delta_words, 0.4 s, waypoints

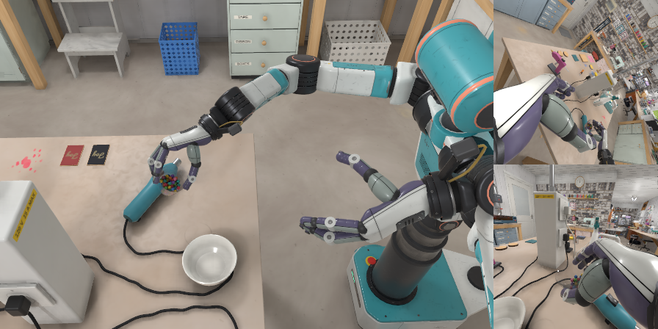R -168 664 533, -25 73 -64, -93 -36 -4, 52, tips 15 12 123, 20 79 123, 4 79 123, -13 76 119, -28 74 108. L 117 449 341, -76 17 62, 52 -40 75, 93, tips 15 10 122, 21 -103 119, 4 -105 123, -13 -106 119, -28 -101 98. Camera 1673, 0 75 66, 100 0 0

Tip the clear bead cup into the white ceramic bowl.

R right 28 down 29 near 80 tipaway 8 ccw 7 tipleft 5 close 15t500523495i500487499m500491498r500496499l500500500 L right 0
